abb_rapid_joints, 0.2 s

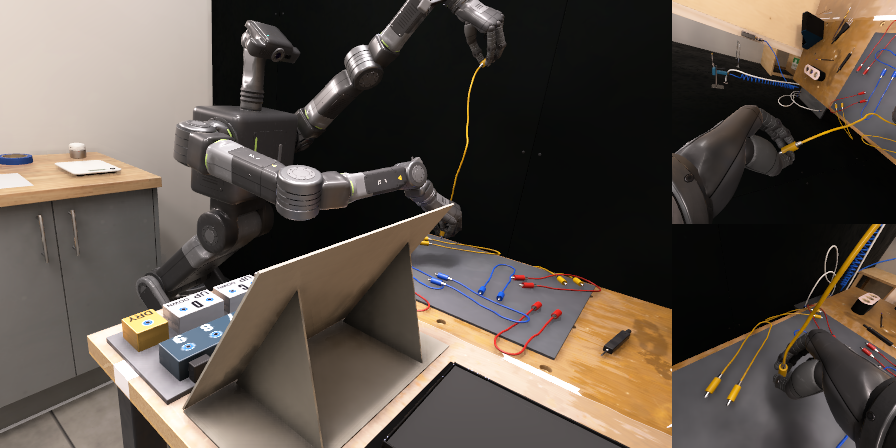R joints 84 7 -79 72 59 -51 59, 590 144 940, -6 42 -90, 95 30 7, 6, tips 16 35 124, 23 54 125, 6 57 125, -10 40 64, -21 39 58. L joints 136 -1 -68 14 58 -93 -24, 612 186 1396, 20 50 -85, -93 38 0, 9, tips 15 -34 124, 24 -57 126, 6 -58 125, -10 -42 56, -22 -42 51. Torso joints 257. Base. Camera 809 -953 1292, -43 85 -32, 88 47 8
T_ROB_R: MoveAbsJ [83.6,7.1,-79.1,72.3,59.2,-51.5,59.4], vmax, fine, tool0;
T_ROB_R: g_MoveTo 5.9;
T_ROB_R: Set_thumb [15.9,34.7,123.7];
T_ROB_R: Set_index [23.2,53.9,124.5];
T_ROB_R: Set_middle [6.0,57.4,125.2];
T_ROB_R: Set_ring [-9.6,39.8,63.8];
T_ROB_R: Set_little [-20.9,39.2,57.5];
T_ROB_L: MoveAbsJ [135.9,-1.4,-68.1,13.7,58.1,-92.7,-23.6], vmax, fine, tool0;
T_ROB_L: g_MoveTo 8.7;
T_ROB_L: Set_thumb [14.8,-33.9,124.0];
T_ROB_L: Set_index [24.0,-56.8,126.0];
T_ROB_L: Set_middle [6.5,-58.3,124.9];
T_ROB_L: Set_ring [-10.0,-42.5,56.2];
T_ROB_L: Set_little [-21.8,-41.9,51.1];
Set_torso [256.8];
Set_base [0.0,0.0,0.0];

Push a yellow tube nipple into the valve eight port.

T_ROB_R: g_MoveTo 0.0;
T_ROB_R: Set_thumb [15.9,44.7,120.7];
T_ROB_R: Set_index [22.2,50.9,123.5];
T_ROB_R: Set_middle [6.0,49.4,122.2];
T_ROB_R: Set_ring [-9.6,39.8,60.8];
T_ROB_R: Set_little [-19.9,39.2,54.5];
T_ROB_L: MoveAbsJ [136.0,-1.5,-68.1,13.6,58.1,-92.8,-23.6], vmax, fine, tool0;
T_ROB_L: g_MoveTo 0.0;
T_ROB_L: Set_thumb [16.4,-47.2,119.8];
T_ROB_L: Set_index [22.1,-48.1,122.9];
T_ROB_L: Set_middle [6.0,-52.6,123.0];
T_ROB_L: Set_ring [-10.5,-42.0,56.7];
T_ROB_L: Set_little [-21.1,-41.1,51.6];
